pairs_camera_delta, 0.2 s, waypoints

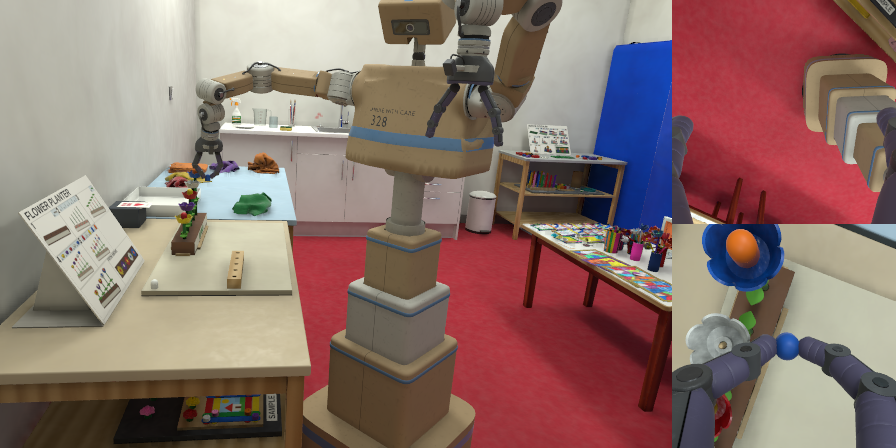R -455 -173 1781, -20 81 54, 90 -7 43, 12, tips 0 -12 145, 0 17 146. L 251 -176 995, -5 96 27, -74 -22 63, 126, tips 0 75 146, 0 -74 147. Base. Camera 562, 5 -96 -27

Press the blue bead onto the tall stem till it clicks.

R: position x=-32 y=-6 z=-22 rotation rx=+0.7 ry=-8.8 rz=-2.0 grip=-12 thumb thumb_x=+0 thumb_y=+15 thumb_z=-7 index index_x=+0 index_y=-23 index_z=-10 | L: position x=+0 y=+0 z=+0 rotation rx=+0.1 ry=+0.0 rz=+0.1 | base forward=+0 left=+0 turn_left=+0.0
